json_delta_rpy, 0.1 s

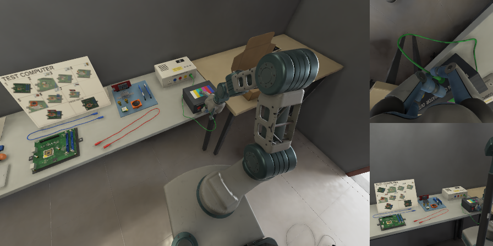R 506 -152 49, 36 5 -93, 92 15 36, 72, tips 0 28 121, 10 0 155, 0 119 141, -11 0 155. Base. Camera 8 143 730, 54 -16 -82, -28 -96 0

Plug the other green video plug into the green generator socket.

{}
